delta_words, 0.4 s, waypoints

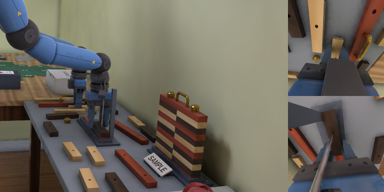R -127 473 1512, 3 100 1, -93 3 -38, 44. L -249 499 1837, 0 100 0, -34 0 94, 29. Base. Camera 520, 2 23 97, 100 -9 0

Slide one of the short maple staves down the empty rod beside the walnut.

R right 1 up 36 L right 1 up 29 near 2 cw 3 close 28 B500500500
